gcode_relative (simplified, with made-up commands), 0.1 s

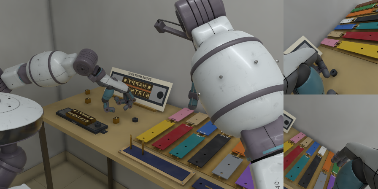R 650 -321 287, 0 0 -100, 100 0 0, 119, tips 21 -14 152, 30 130 154, 6 130 155. L 760 122 58, 1 -4 -100, -88 47 -2, 20, tips 25 -30 133, 25 -87 135, 9 -54 92. Base. Camera 25 -616 562, 71 59 -38, 64 -77 1

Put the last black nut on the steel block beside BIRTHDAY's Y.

T2 G91 G1 X12.5 Y-4.1 Z-5.1 A0.6 B0.3 C1.5 S19.4
